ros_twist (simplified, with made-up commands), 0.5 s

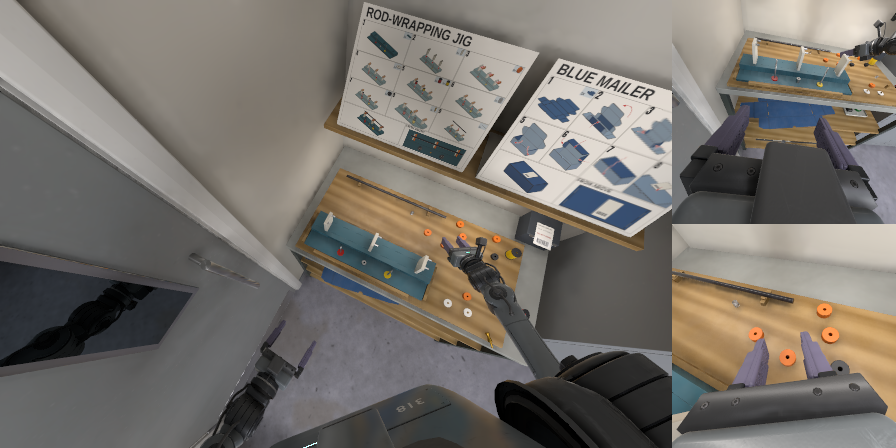R 335 -520 79, 75 -19 -63, -24 -97 0, 46. L 201 104 201, 60 -68 -42, -75 -66 0, 94. Base. Camera 213 -17 957, 34 -11 -93, -31 -95 0

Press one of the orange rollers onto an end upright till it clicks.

right_twist: {linear: {x: 0.003, y: 0.004, z: -0.086}, angular: {x: 0.00, y: 0.00, z: 0.00}}
right_gripper: {position: 0.046}
left_twist: {linear: {x: 0.000, y: 0.000, z: 0.000}, angular: {x: 0.00, y: 0.00, z: 0.00}}
left_gripper: {position: 0.094}
cmd_vel: {linear: {x: 0.000, y: 0.000}, angular: {z: 0.000}}
